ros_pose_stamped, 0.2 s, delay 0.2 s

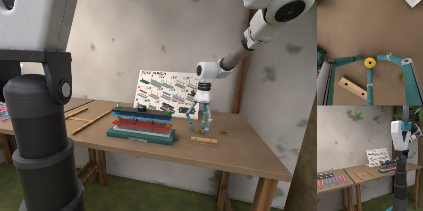R 389 -492 15, 0 0 -100, -9 -100 0, 43, tips 0 -28 200, 24 14 200, -24 14 199. Base. Camera -338 -275 351, 96 -1 -29, 0 -100 4
pose: {position: {x: 0.3892, y: -0.4921, z: 0.0145}, orientation: {x: 0.999, y: -0.045, z: 0.000, w: 0.000}}
gripper: {position: 0.0429}
thumb: {thumb_x: 0.0000, thumb_y: -0.0281, thumb_z: 0.1996}
index: {index_x: 0.0240, index_y: 0.0143, index_z: 0.1995}
middle: {middle_x: -0.0239, middle_y: 0.0136, middle_z: 0.1992}
base: {forward: 0.0000, left: 0.0000, turn_left: 0.000}

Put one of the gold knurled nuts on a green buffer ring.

pose: {position: {x: 0.3890, y: -0.4923, z: 0.0145}, orientation: {x: 0.999, y: -0.045, z: 0.000, w: 0.001}}
gripper: {position: 0.0282}
thumb: {thumb_x: 0.0000, thumb_y: -0.0193, thumb_z: 0.1996}
index: {index_x: 0.0173, index_y: 0.0102, index_z: 0.1995}
middle: {middle_x: -0.0173, middle_y: 0.0102, middle_z: 0.1992}
base: {forward: 0.0000, left: -0.0001, turn_left: 0.000}
